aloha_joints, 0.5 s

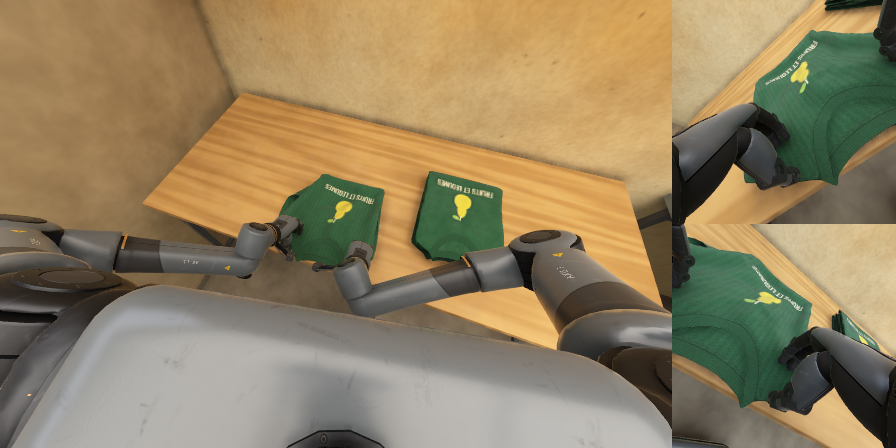R joints 48 32 -109 113 5 -89 130, 350 -9 45, -1 1 -100, 98 -22 -1, 43, tips 17 17 123, 26 76 124, 6 76 124, -15 77 121. L joints 23 71 -85 117 -14 -41 94, 398 201 43, -1 0 -100, -98 22 1, 43, tips 17 -17 124, 26 -76 125, 6 -77 125, -15 -77 121. Torso joints 797. Base. Head 9 62. Camera 114 10 733, 46 7 -88, 16 -99 0
[0.402, 1.247, -1.481, 2.035, -0.250, -0.719, 1.648, 0.45, 0.017, -0.017, 0.124, 0.026, -0.076, 0.125, 0.006, -0.077, 0.125, -0.015, -0.077, 0.121, 0.832, 0.556, -1.908, 1.970, 0.079, -1.548, 2.264, 0.45, 0.017, 0.017, 0.123, 0.026, 0.076, 0.124, 0.006, 0.076, 0.124, -0.015, 0.077, 0.121, 0.797, 0.000, 0.000, 0.000, 0.156, 1.083]

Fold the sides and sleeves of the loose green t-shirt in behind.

[0.383, 1.219, -1.475, 1.997, -0.285, -0.713, 1.663, 0.45, 0.017, -0.016, 0.124, 0.026, -0.076, 0.125, 0.006, -0.076, 0.125, -0.015, -0.077, 0.121, 0.819, 0.551, -1.915, 1.937, 0.065, -1.524, 2.268, 0.45, 0.017, 0.017, 0.123, 0.026, 0.076, 0.124, 0.006, 0.077, 0.125, -0.015, 0.077, 0.121, 0.797, 0.000, 0.000, 0.000, 0.156, 1.082]
